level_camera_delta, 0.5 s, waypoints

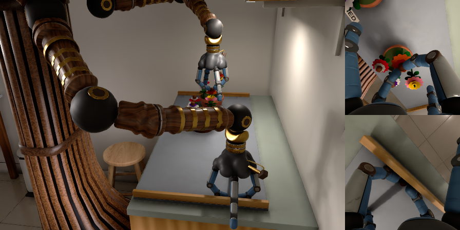R 174 656 785, -2 100 -7, -99 -1 17, 27, tips 0 -23 163, 144 0 159, 0 23 163, -146 0 157. L 171 478 1347, 0 100 0, 99 0 16, 11, tips 0 14 163, 119 0 176, 2 -16 163, -119 0 176. Base. Camera 1511, -1 41 91, 100 3 0

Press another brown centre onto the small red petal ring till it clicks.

R500500500500500500499t500500500i502500498m500500500r500500499 L500498500500500500496t500499499i517500490m499503498r485500491 B500500500
